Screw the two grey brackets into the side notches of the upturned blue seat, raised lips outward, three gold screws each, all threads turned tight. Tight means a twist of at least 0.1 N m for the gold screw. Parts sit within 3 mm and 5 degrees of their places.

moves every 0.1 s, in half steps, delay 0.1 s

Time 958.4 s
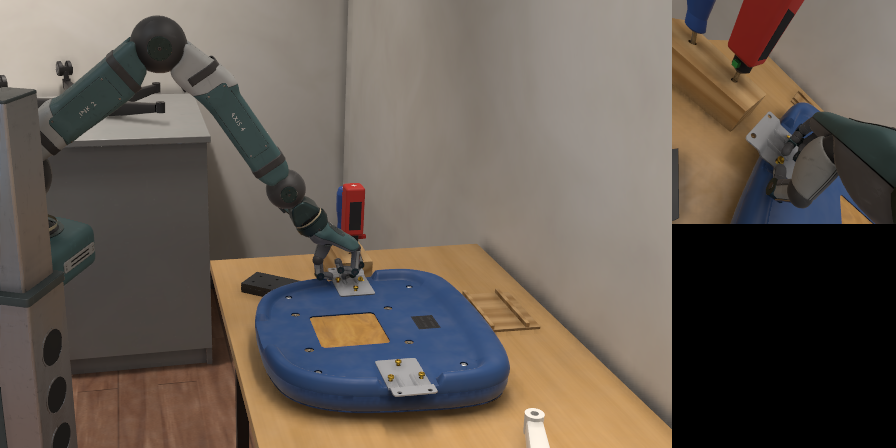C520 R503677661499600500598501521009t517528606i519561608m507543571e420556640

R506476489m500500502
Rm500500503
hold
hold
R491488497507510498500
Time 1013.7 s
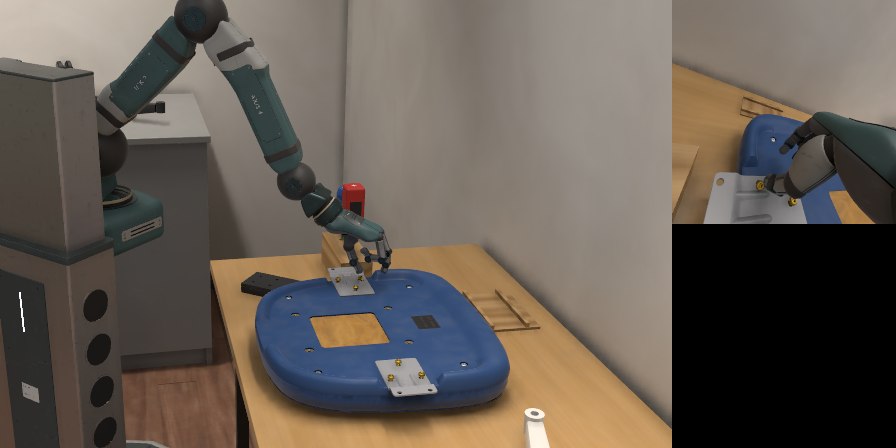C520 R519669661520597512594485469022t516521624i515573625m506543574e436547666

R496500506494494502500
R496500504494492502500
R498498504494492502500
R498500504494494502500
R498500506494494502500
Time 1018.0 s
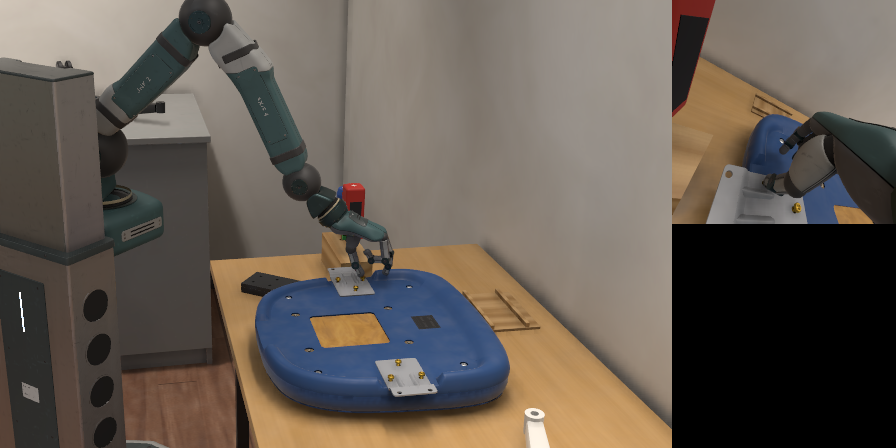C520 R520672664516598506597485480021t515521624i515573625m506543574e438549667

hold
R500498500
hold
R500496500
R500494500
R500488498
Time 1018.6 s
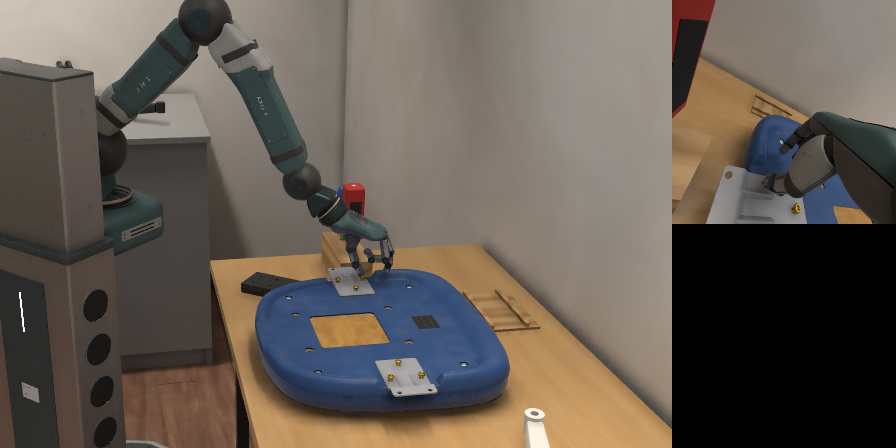C520 R520671664516598506597485480022t515521624i515573625m506543574e437549667

R500482494
R500472486500502500500
R498464478500504500500
R498472484
hold
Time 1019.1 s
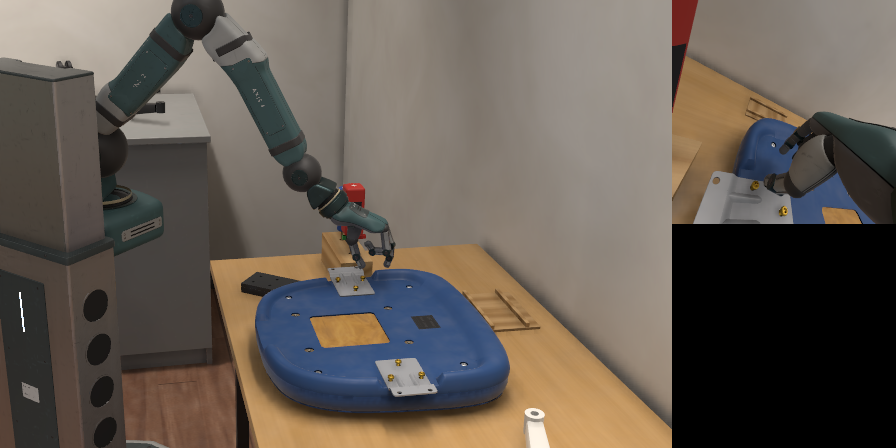C520 R520665661517598505596485478022t515521624i515573625m506543574e432545667

hold
hold
R500500498
Rt500496501i500505501m500500504
Rt500489502i500513502m499504521
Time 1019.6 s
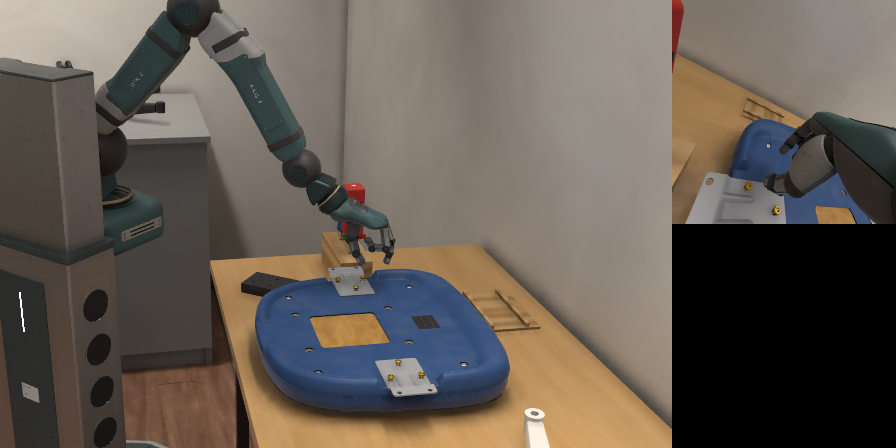C520 R520664660517598505596485478023t515521625i515574626m506543575e432545666

Rt500478501i500525500m497525542
Rt500476499i505526498m498548544
Rt500478497i505517498m499557528
Ri505508498
Rt500493498i502503499
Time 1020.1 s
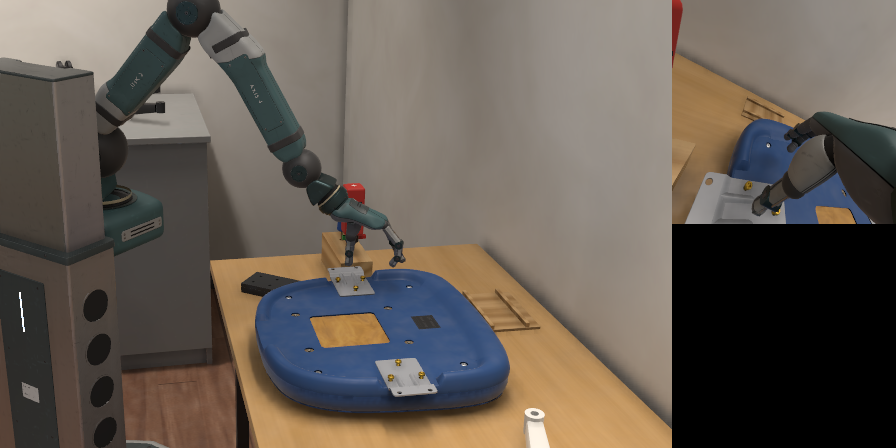C520 R520664660517598505596485478091t515492624i520603625m504594626e432545666

Rm500507499
hold
hold
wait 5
R500456500t500510501i500489500m500488500
R500410500
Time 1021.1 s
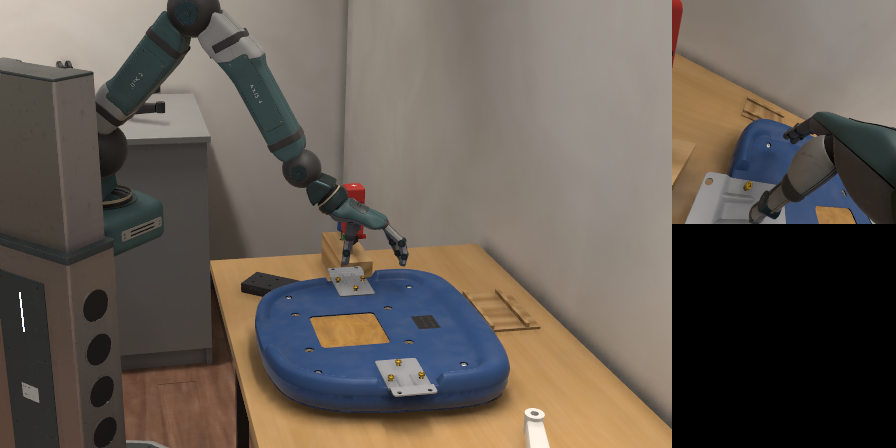C520 R520664660516599505596485478096t515488623i521603625m504606625e431544667

R500384500500500500500t500508501i500494500m500489500
R500386502t500506500i500499499
R500388506500498502500i500499500m500499500
R496392518500496502500m500499500
R490416548498488506500
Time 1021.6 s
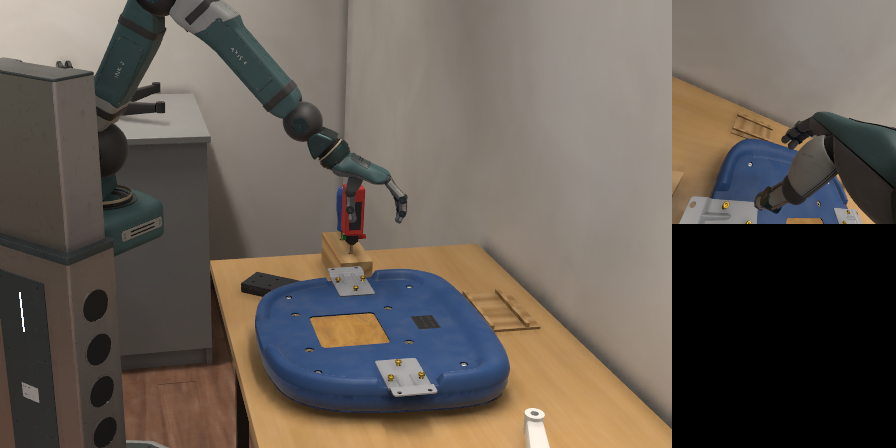C520 R520635661516599505597485479077t515501624i521592625m504593625e412534669

R483446580496478510500
R479474600494472512500
R477490610494470512500
R477500610494468512500
R479502606494470512500
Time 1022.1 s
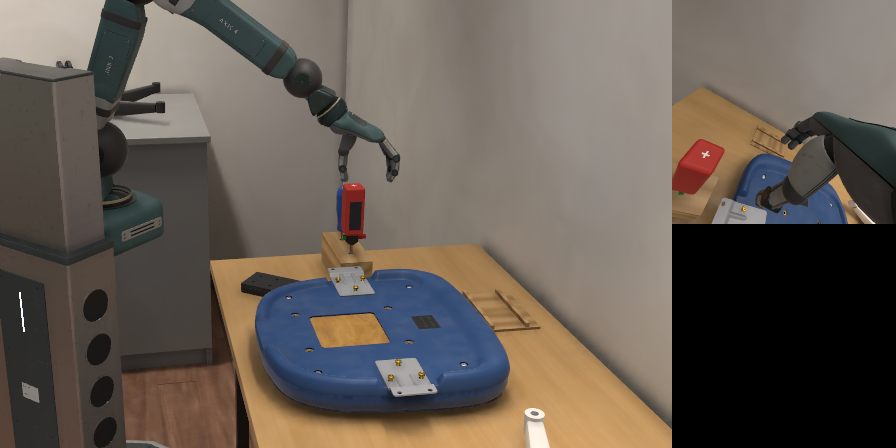C520 R515625682507600503600493500076t515501624i521592625m504593625e406532674

R481500588496476510500
R486500568496482508500
R492500540498490504500
hold
hold
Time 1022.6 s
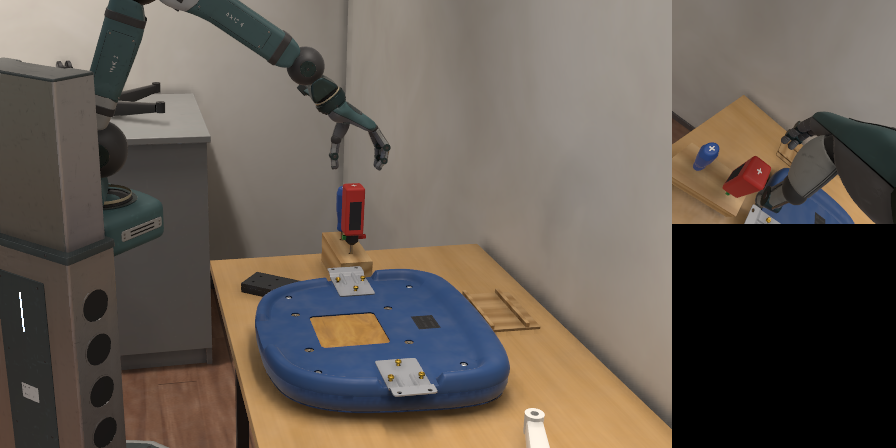C520 R511625698500600500599500517076t515501624i521592625m504593625e406532677

R500500502500500500500
R500506502
R496536502
R492566502
R494578502
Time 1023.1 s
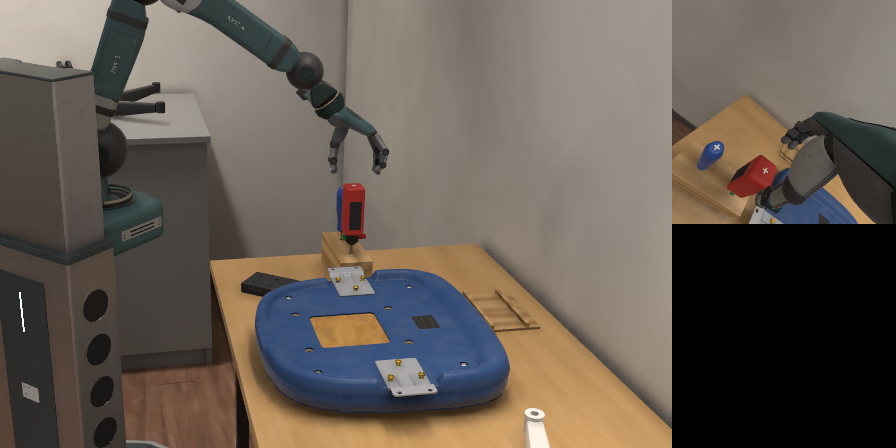C520 R510632699500600500599500517076t515502624i521592625m504593625e409533677

R496574500
R498570500
R500566500t500505500i500495500m500495500
R500556500t500511501m500497500
R500542500t500504500m500496500
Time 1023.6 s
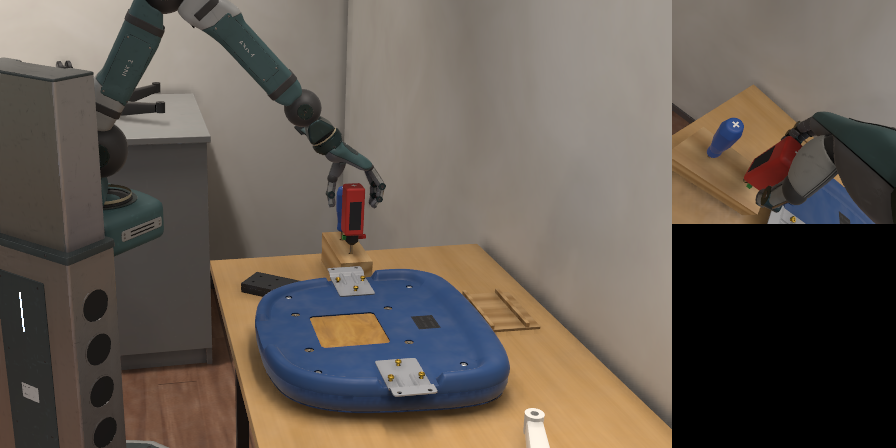C520 R510649699500600500599500517068t515506624i521588625m504589625e418537679

R498532500t500513500i500492500m500495500
R498526500t500498500i501500500m500498500
R500516500
Ri500504500
hold
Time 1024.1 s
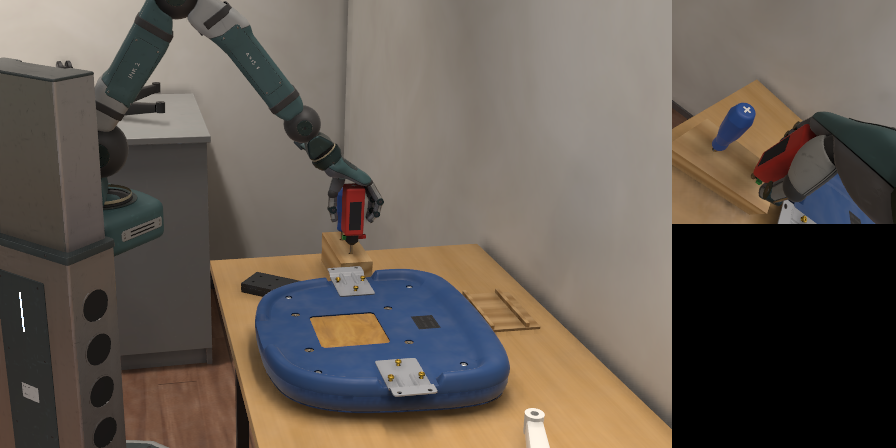C520 R510655699500600500599500517065t515507625i521587625m504587625e422538680

Rt500504500i500495500m500495500
Rt500504500i500495500
Rm500495500
Rt500504500i500495500m500495500
Ri500495500m500495500
Rt500504500i500495500m500495500
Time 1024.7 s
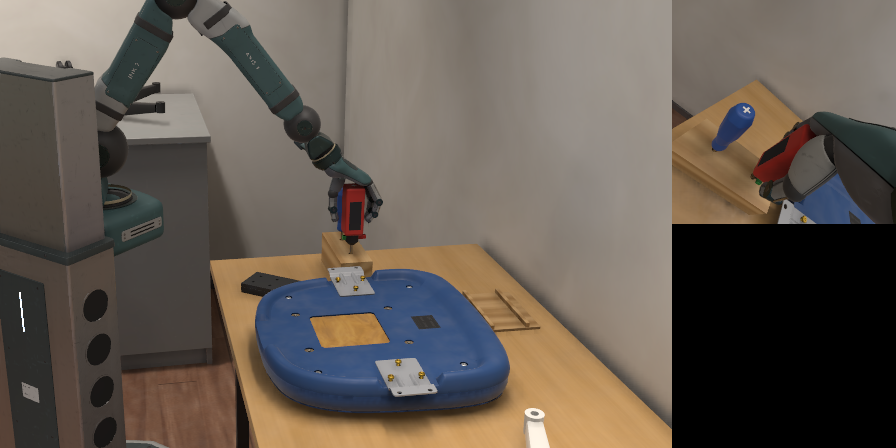C520 R510655699500600500599500517053t516512625i521580626m504580625e422538680

Rt500504500i500495500m500495500
Rt500504500i500495500m500495500
Rt500504500i500495500m500495500
Rt499499500i500494500m499500500
Rt500507499i500495499m500497499
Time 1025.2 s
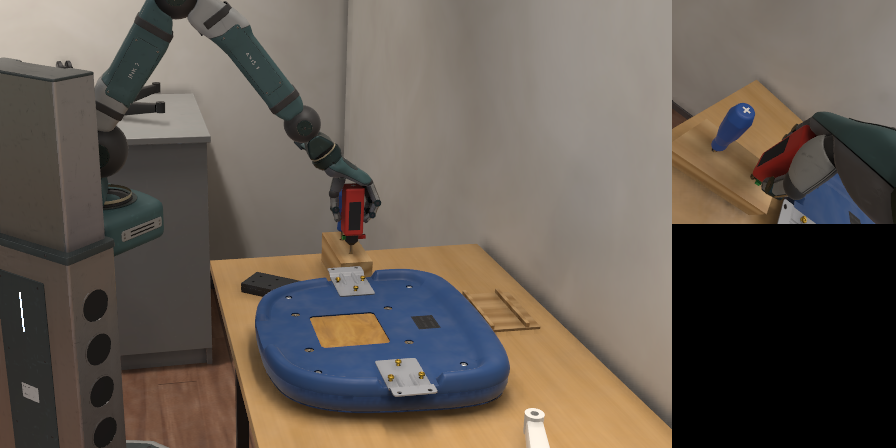C520 R510655699500600500599500517042t516517625i521574626m504574626e422538680

Rt501522495i500486496m500492497
Rt503536489i499478493m501487496
Rt503536487i499475491m500486495
Rt504537486i499473491m500484495
hold
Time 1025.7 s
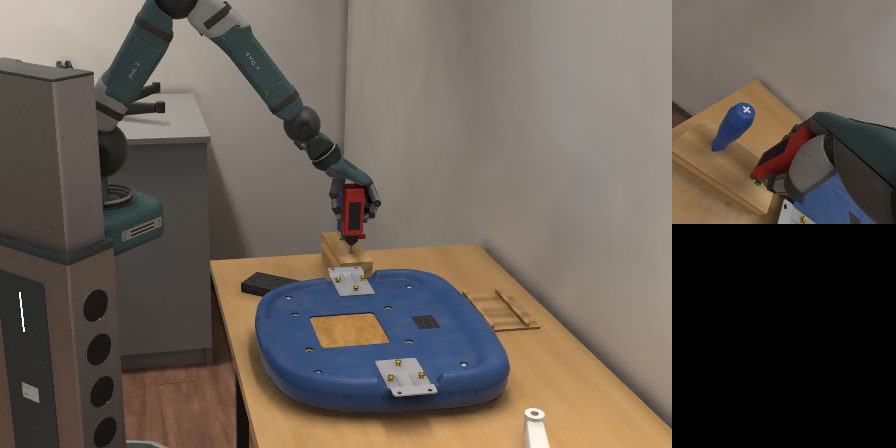C520 R510655699500600500599500517036t515522624i521572625m504573625e422538680

hold
hold
hold
R500488500
R498474500
R498464500
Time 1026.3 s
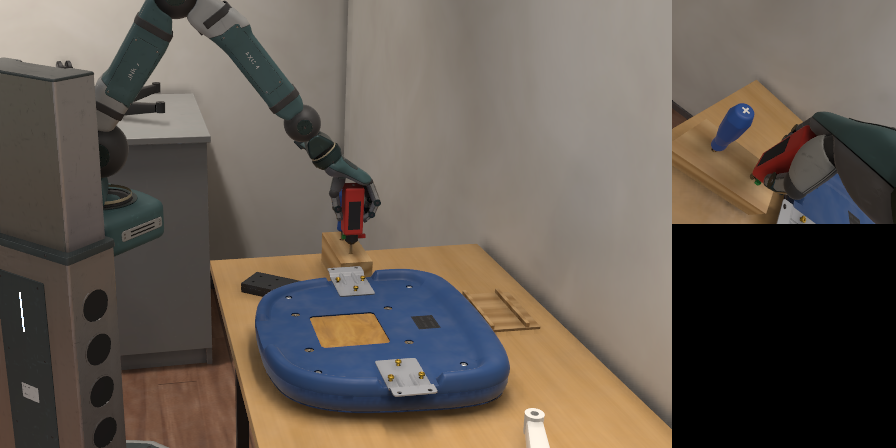C520 R510653699500600500599500517036t516522624i521572625m503573625e420538679

R498458500
R500446500
R500434500
R500422500
R500416500
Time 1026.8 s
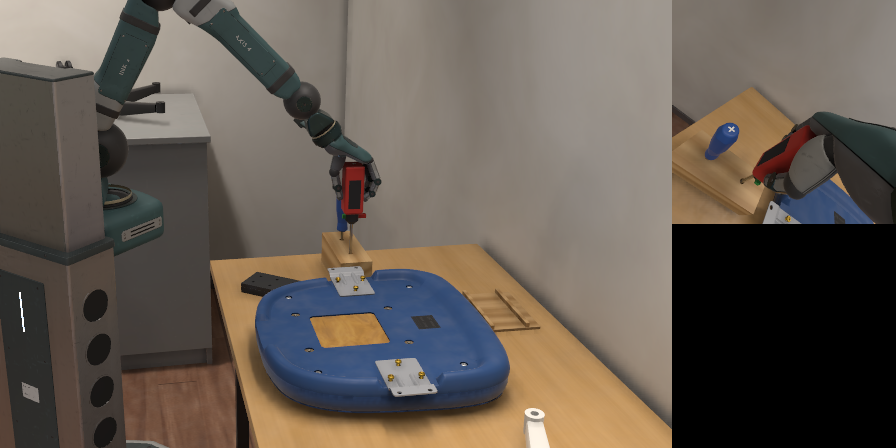C520 R510639699500600500599500517036t516522624i521572625m503573625e412534678

R500426500
R500444500
R500470502
hold
hold
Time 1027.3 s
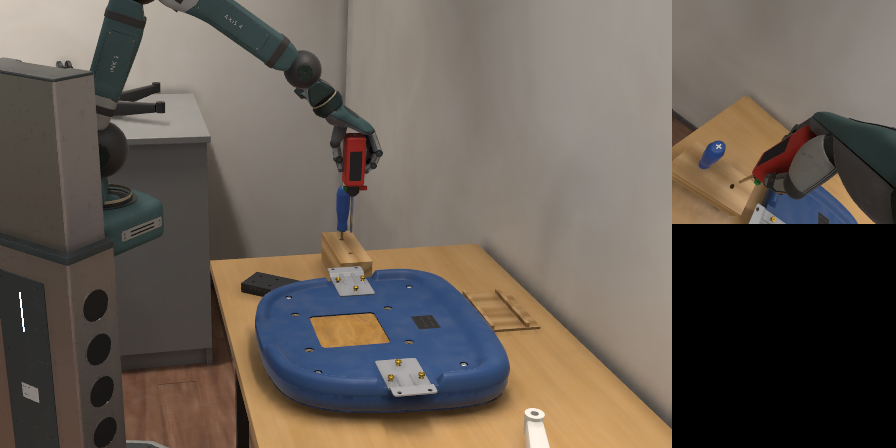C520 R510627699500600500599500517036t516522624i521572625m503573625e406532677

hold
Rt502537486m501485495
R502496494
R516490464500508500500
R534484432500516500500
R547488408500520500500
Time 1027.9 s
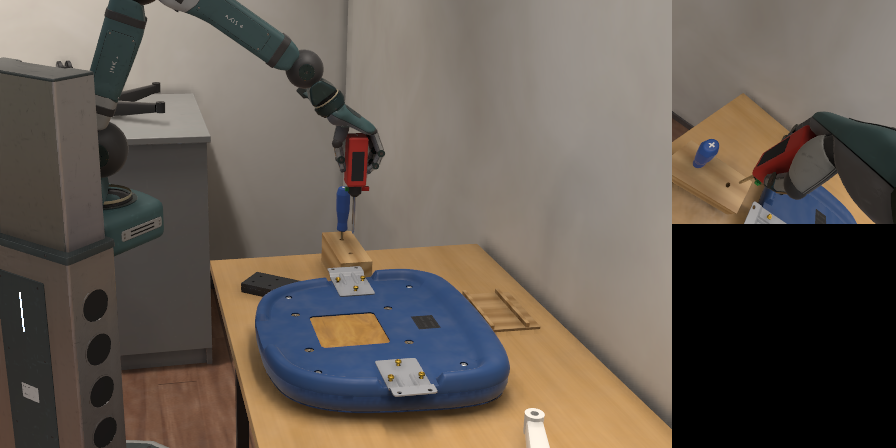C520 R512626695500600500599500513036t516522624i521572625m504573625e406532676

R549496400500522500500
R547502394500522500500
R545502390498522500500
R541502388498520500500
R537502388498520498500
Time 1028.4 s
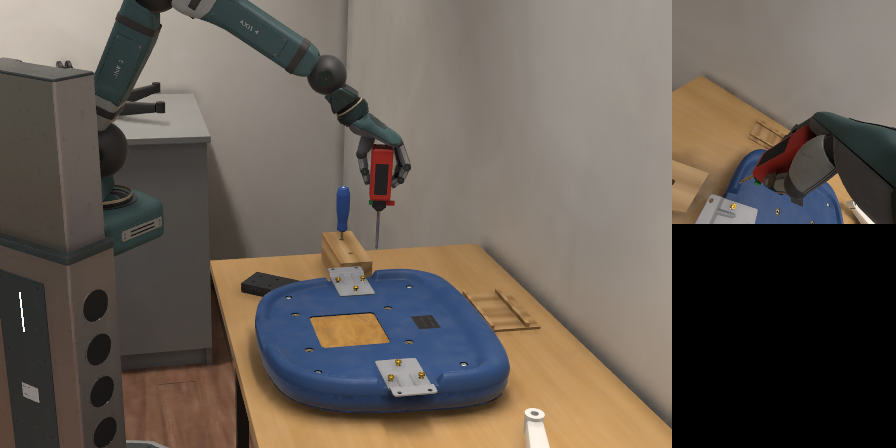C520 R525626667499600500600501493036t515522624i521572625m504573625e416535670

R531502386498520498500
R525502384500520498500
R521502382500520500500
R517502382500520500500
R511502382500520500500
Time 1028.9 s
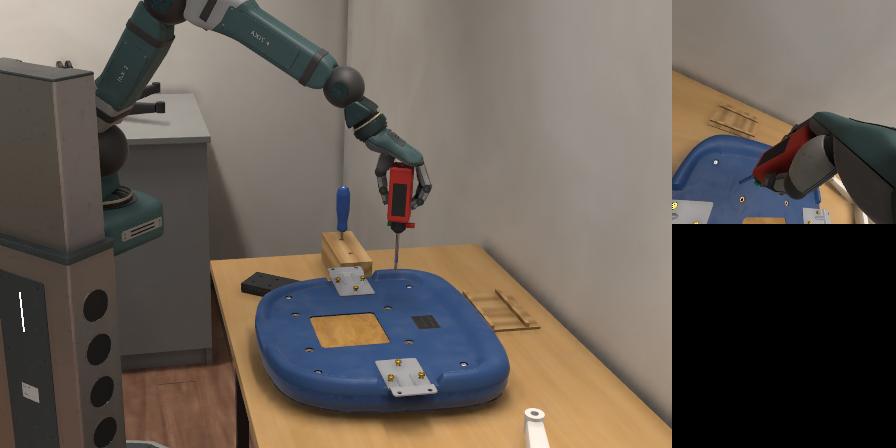C520 R531627638499600500597501475036t515522624i521572625m504573625e424540662

R507502384498520498500
R501502384498518498500
R499500384498518500500
R493500382500518500500
R489502382500520500500
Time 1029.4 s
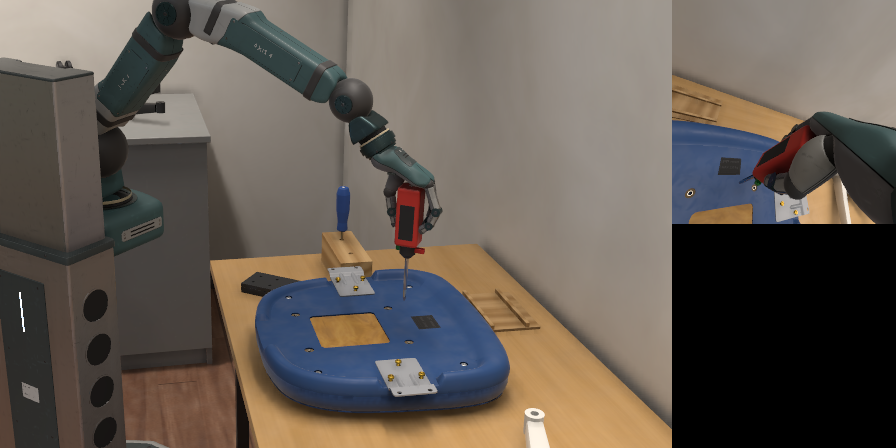C520 R532628609499600500591501459036t515522624i521572625m504573625e429545652

R485502384500518500500
R485502386498518500500
R483502388498516498500
R485506398498516498500
R486522426500510500500
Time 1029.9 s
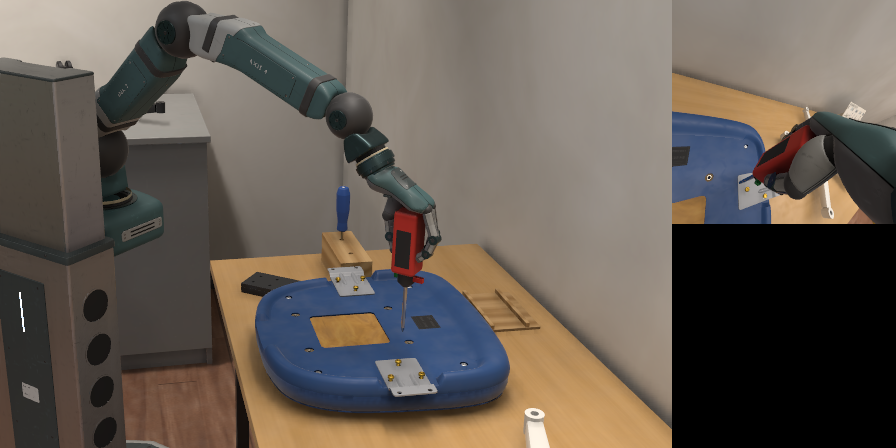C520 R529629581499600500584501445036t515522624i521572625m504573625e432552640

R492536458500506500500
R496526484
hold
R498498500
hold
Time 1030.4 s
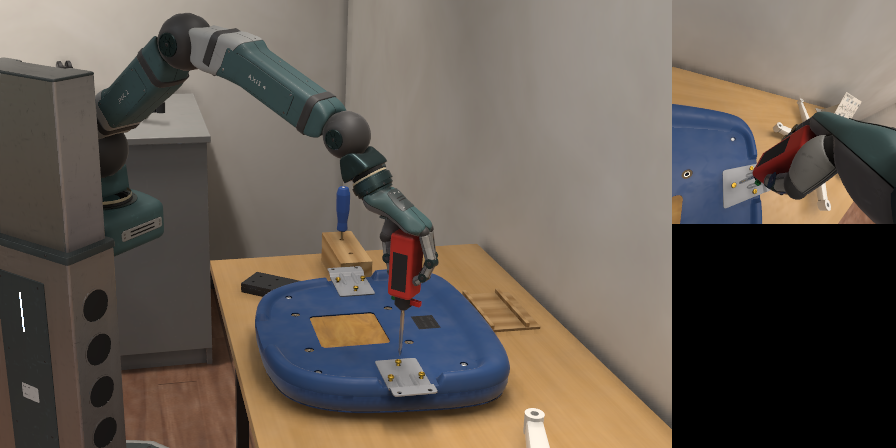C520 R528635576499600500582501443036t515522624i521572625m504573625e433555637

hold
R496502508498500498500
R492504514
R492506512498500498500
R496506506
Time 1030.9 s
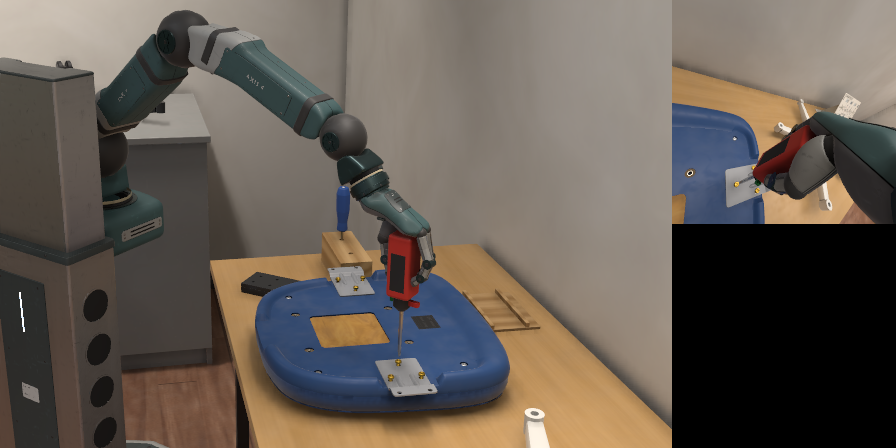C520 R527636577501600499582499443036t515522624i521572625m504573625e432554638

hold
R500502502500500500500
hold
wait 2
R498500500
R498504500
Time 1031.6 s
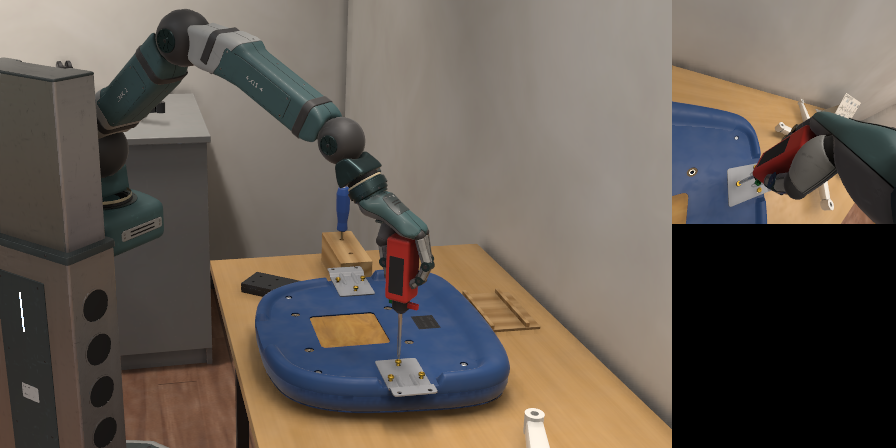C520 R527637578501600499582499443036t515522624i521572625m504573625e432554638

R498508500
hold
hold
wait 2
R500502500
R500508500502502500500
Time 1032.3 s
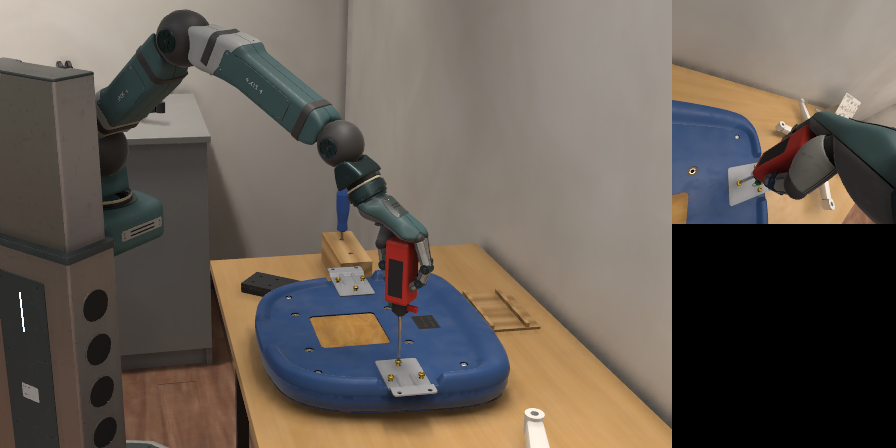C520 R527638578501600499582498443036t515522624i521572625m504573625e433554638

R500512500
R498514498502502500500
hold
R498514498502502500500
R498512498502502500500
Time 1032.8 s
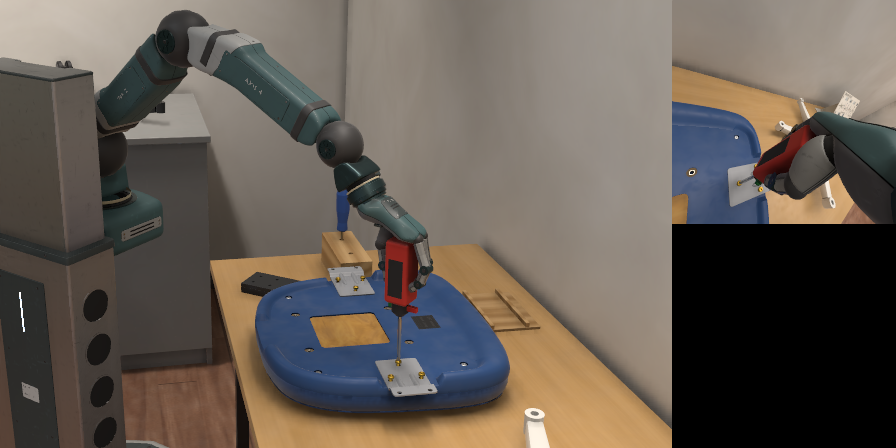C520 R527639577502600500581498442036t515522624i521572625m504573625e433554638

R498510498502502500500
R498510498502502500500
R498510498502502500500
R498510498502502500500
R498512498502502500500
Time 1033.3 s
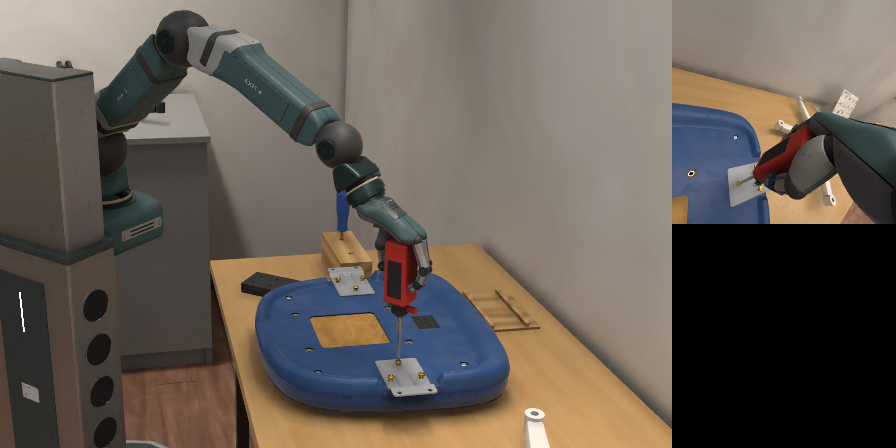C520 R526639577503600501580498440036t515522624i521572625m504573625e432554638

R498510498502502500500
hold
R498512500502502500500
R498510500
R498510498502502500500
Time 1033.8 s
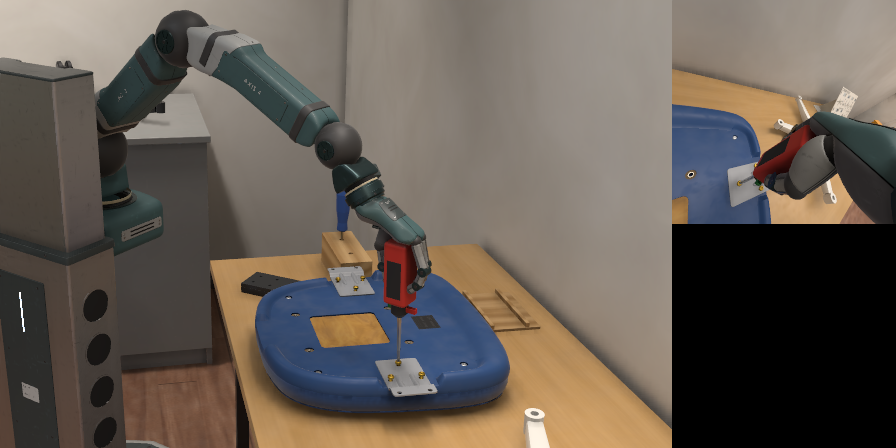C520 R526639577503600502579498439036t515522624i521572625m504573625e432554638

R498510498502502500500
R498512498502502500500
R498510498502502500500
R498510498502502500500
hold
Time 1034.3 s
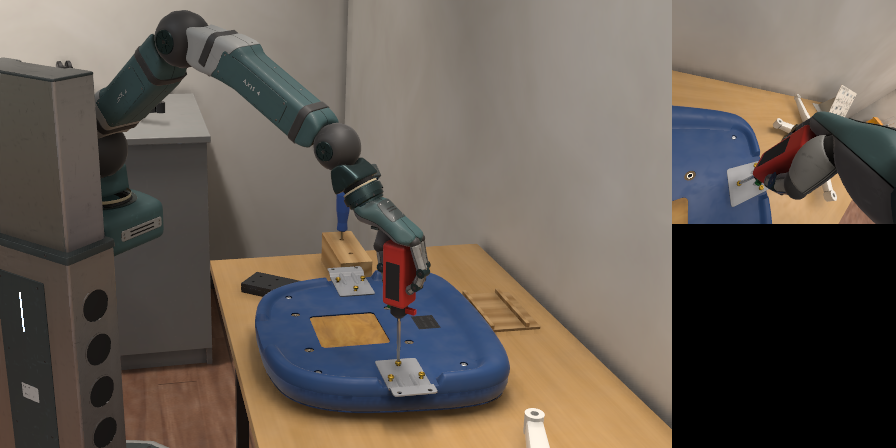C520 R526639576504600503578498437036t515522624i521572625m504573625e432554637

R498512500502502500500
hold
R498510498502502500500
R498512498
R498512498502502500500
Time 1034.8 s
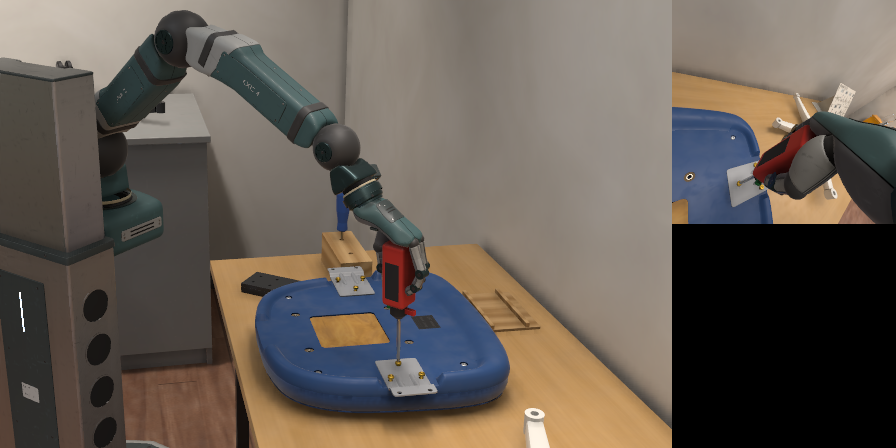C520 R526639576505600503577498436036t515522624i521572625m504573625e432554637

R498512500502502500500t504536486i499473491m501484495
R498510500502502500500
R498512500
R498512498502502500500
hold
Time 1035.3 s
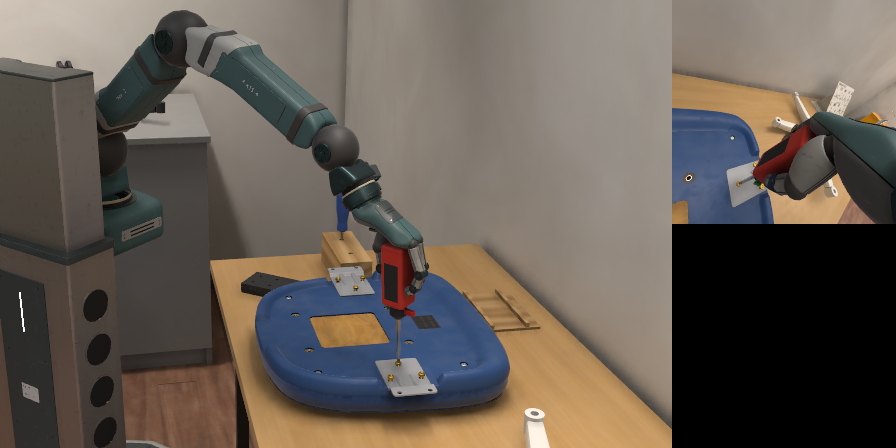C520 R525639576505600504576498435036t515521624i521571625m505572625e432554637

R498512500502502500500
R498510500502502500500
R496510500502502500500
R498510500502502500500
R498510500502502500500
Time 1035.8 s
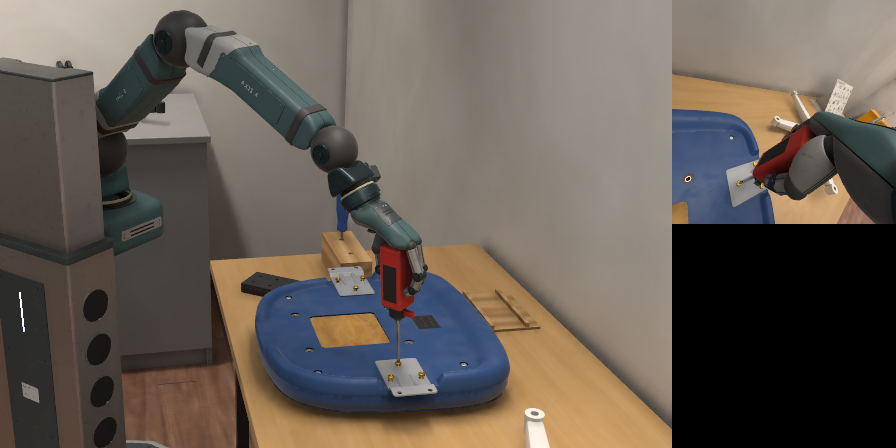C520 R525640575506600505574498433036t515521624i521571625m505572625e432554637

R498512500502502500500
hold
R498512500502502500500
hold
R498510498502502500500
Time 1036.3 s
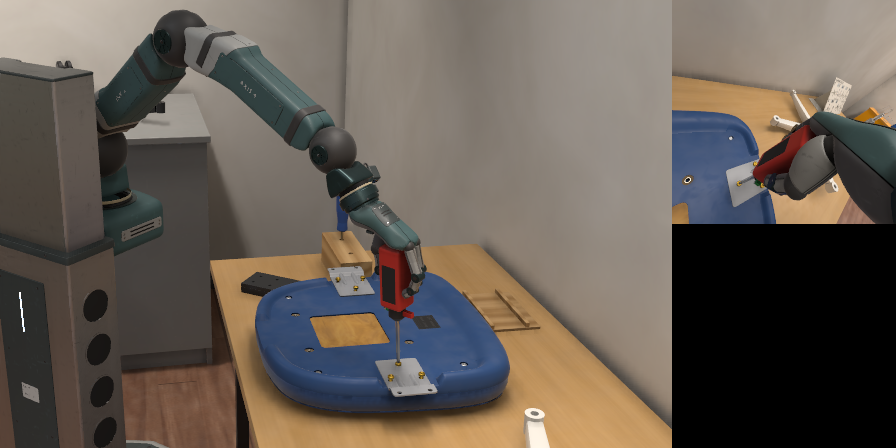C520 R525640575507600505573498432036t515521624i521571625m505572625e432554637

R498512498502502500500
R498512500502502500500
R498512500502502500500
hold
R498510498502502502500
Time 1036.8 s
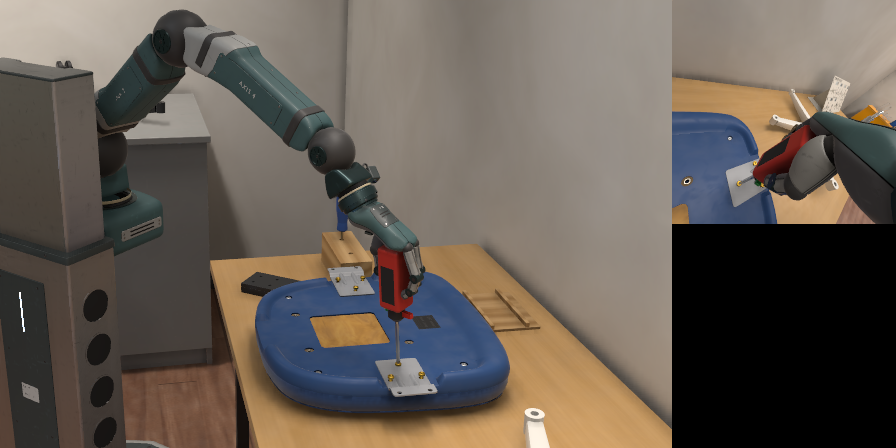C520 R524640575508599506572498431036t515521624i521571625m505572625e431554637

R498512500502502500500
R498512498502502500500
Rt507537487
R494514492504504502500
Rt512537487
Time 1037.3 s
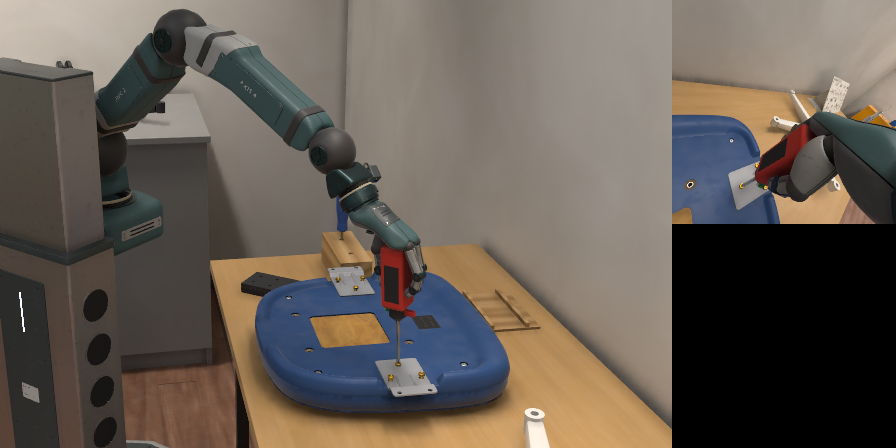C520 R526640576510599506572497431036t510521623i522570625m506574625e432554637

hold
hold
R502500500500500500500t513537486
hold
Rt514538486
R492500492
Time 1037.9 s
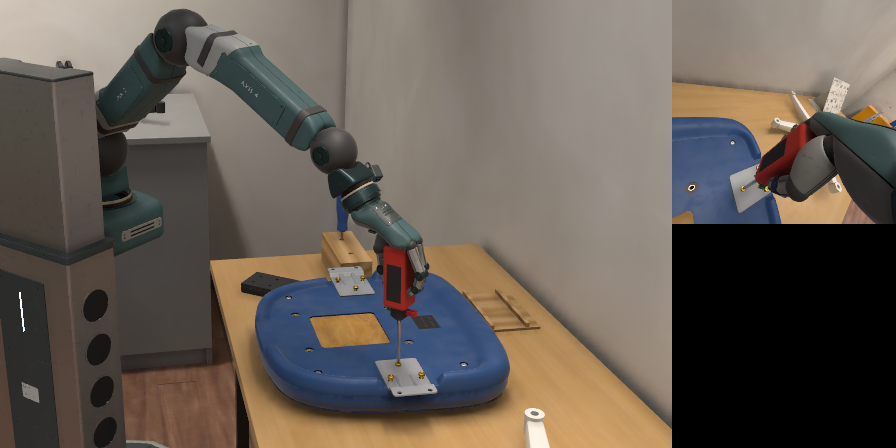C520 R526640576510599506572497431036t510521623i522570625m506574625e432554638

Rt515538486
R496500496
R500498496500498504500
R504496498498492508500
R506496502494486508500t516538486m499483494
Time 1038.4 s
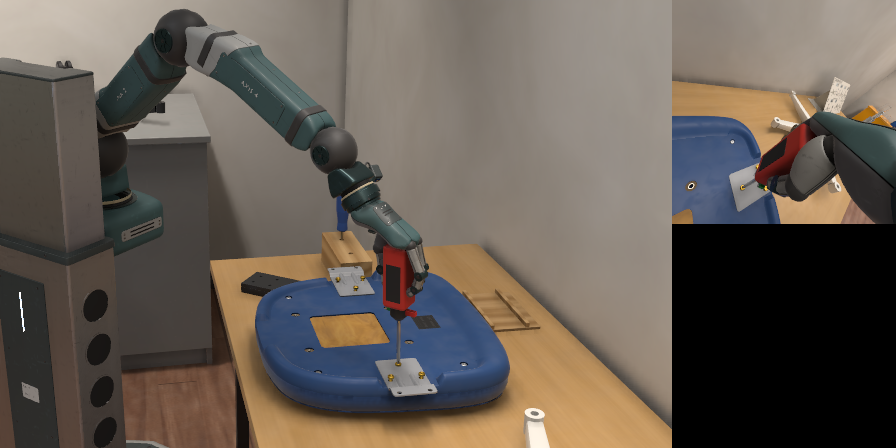C520 R526640576508600506574498432036t512521624i522570625m506574625e432554637

R504496506490482508500
R502496508490480508500
R502496510488480510500
R502496510488478508500
R502496512488478508500
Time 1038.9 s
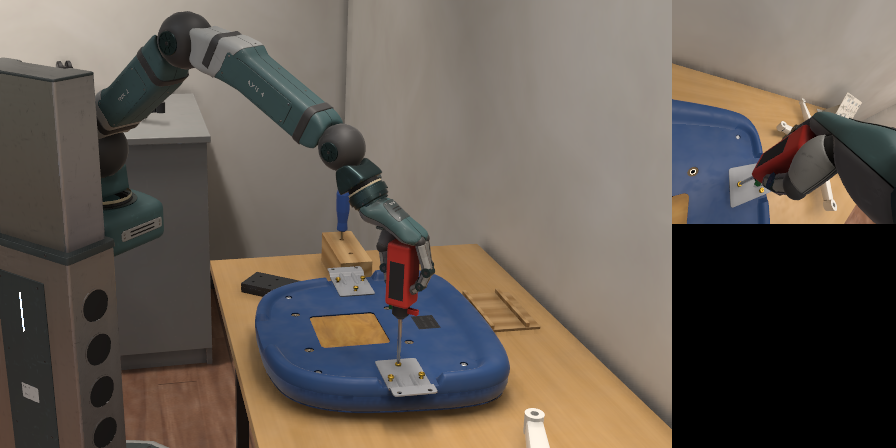C520 R527640578500600497585499447036t519520624i521571625m504571625e433554638

R502494512488480508500
R502494512488480508500t505538486m500487496
R502494512490480508500
R502494512490482508500t500538486
R500490508494488506500
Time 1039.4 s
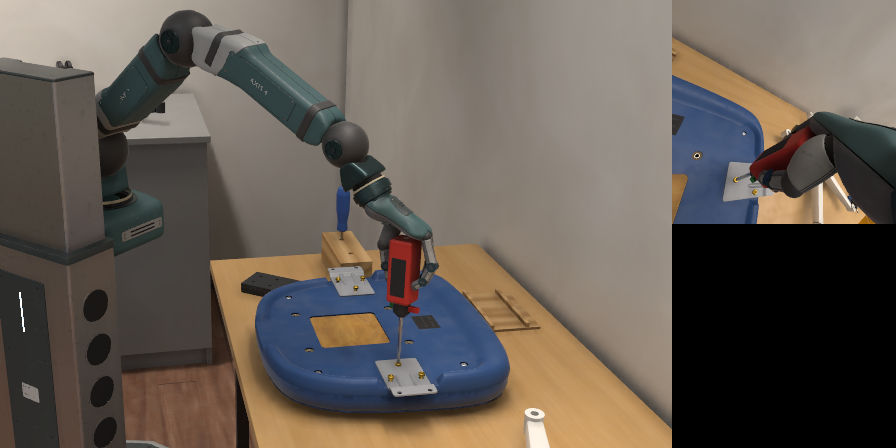C520 R528640580495599486593499463034t524521624i520571625m504569625e434554640

R500490504
R500490502t497538486m501489495
hold
Rt496538486
R500498500
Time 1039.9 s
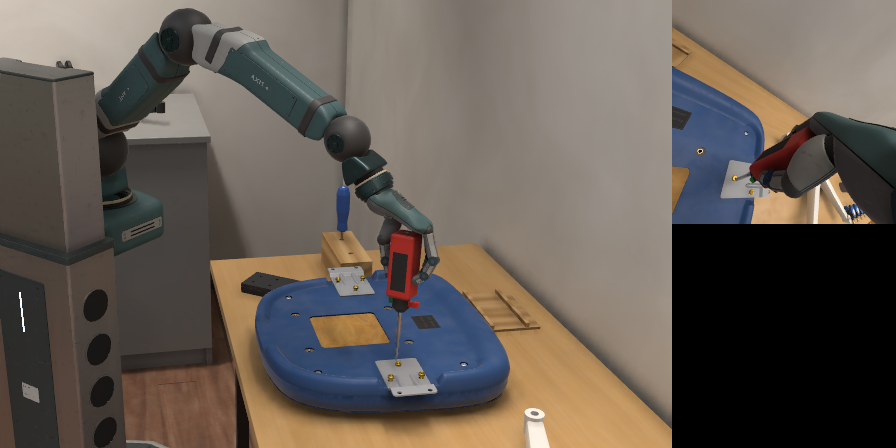C520 R528638581493598483595501468035t523521624i520571625m504570625e433553640

R500496498500502500500
R496488482504510496500
R490478462508520494500t498538486
R484480448512528492500
R484488442514530490500
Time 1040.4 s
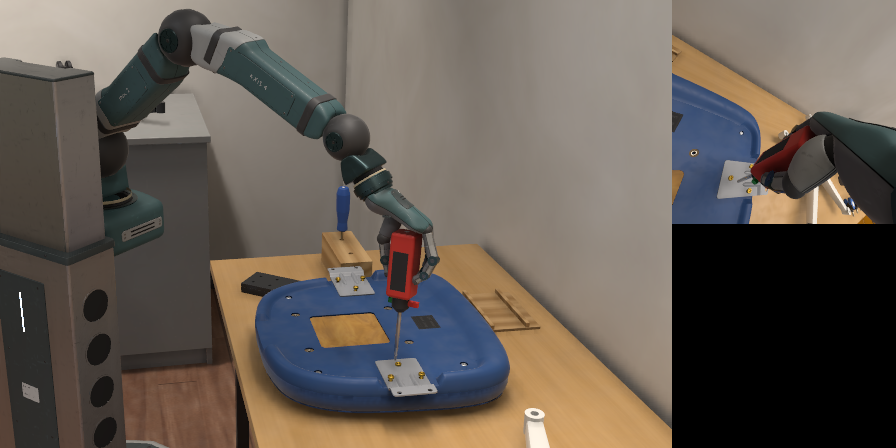C520 R527635576495599488591500459035t519521624i520571625m504571625e433554638

R484496442512530490500
R484498446510528490500
R484498456510524492500
R488496466508518494500t500537487m501486495
R494498480
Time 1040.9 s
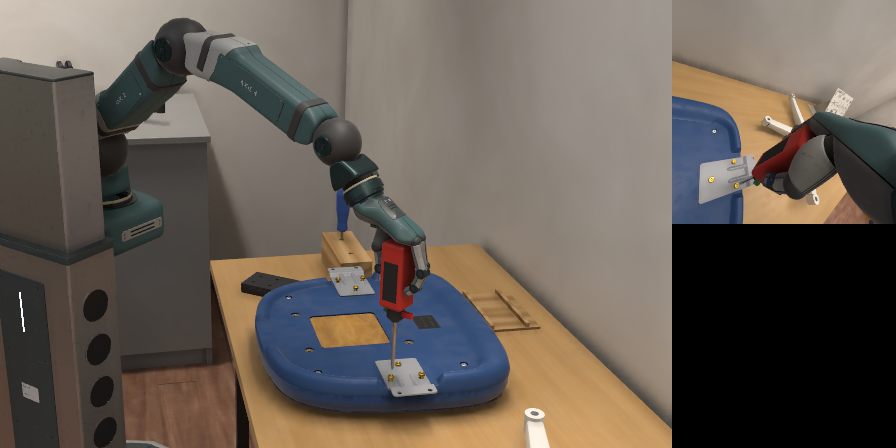C520 R524635564501600499578499438035t517521624i520571625m504571625e432557632

hold
hold
R498496500
hold
R498496500500500500500
hold
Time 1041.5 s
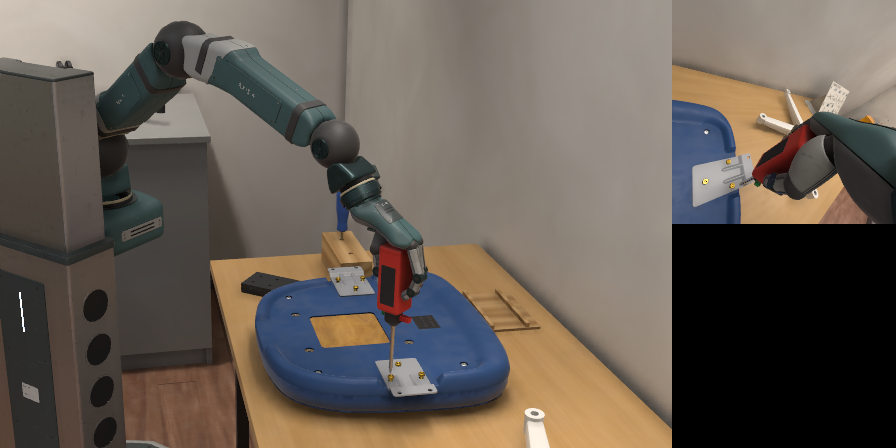C520 R523635562501600499577499436036t516521624i521571625m505572625e432558632

hold
R500496502
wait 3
R498502508500502498500
R496506514
R496508514500502498500
R498506510
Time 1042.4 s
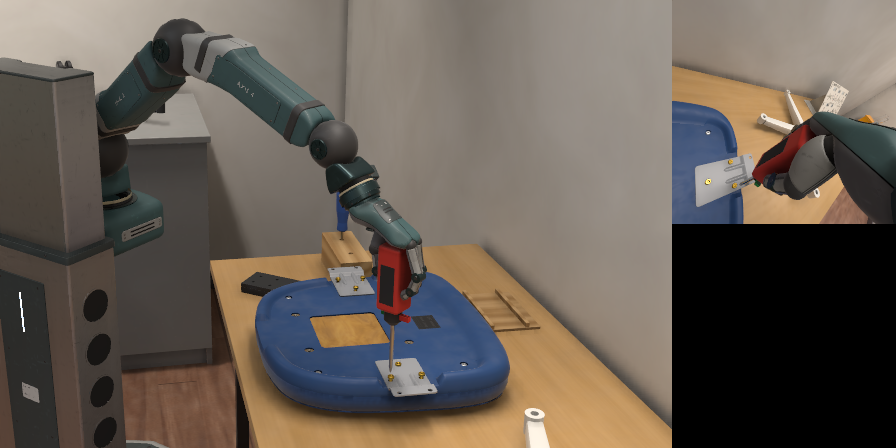C520 R523636564502600500577498436036t516521624i521571625m505572625e432556633

R500502504
R500500502500500500500
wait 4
R500496502
R502496502
R502498502
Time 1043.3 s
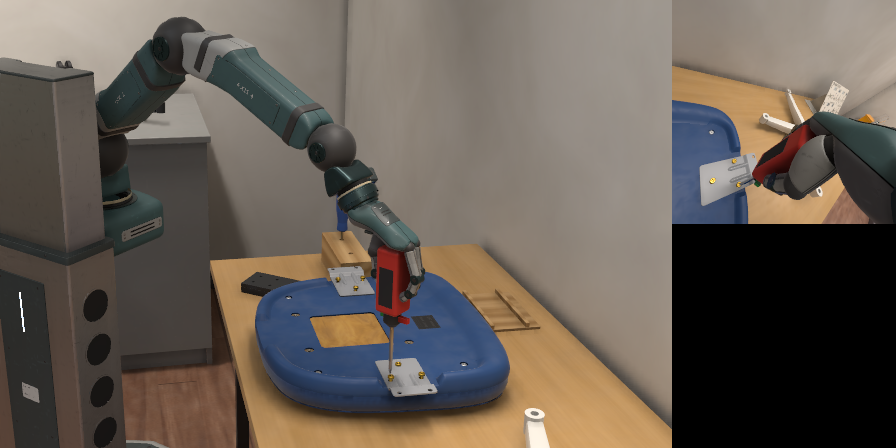C520 R523637565503600500576498435036t516521624i521571625m505572625e432556633

R500502500
R498506500500502500500
R498508500
hold
R500500500500500500500
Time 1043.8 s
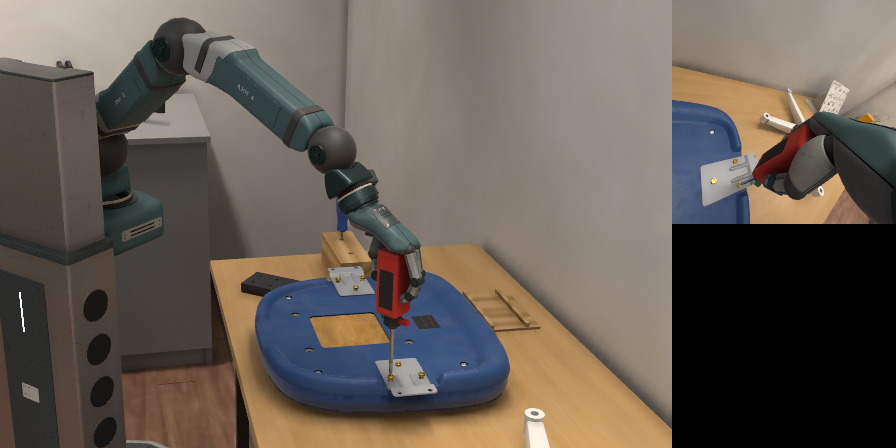C520 R523638565503600500576498435036t516521624i521571625m505572625e432557633

R500500502
hold
hold
R498504500
R498510500502502500500
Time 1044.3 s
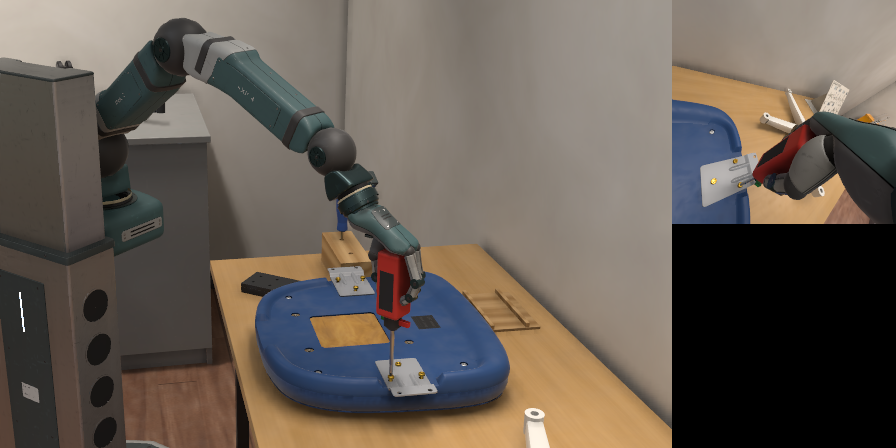C520 R523638565503600500576497435036t515521624i521571625m505572625e432557633

R498512500
R498514498502502500500
R498514498502502500500
R498512500502502500500
R498512500502502500500
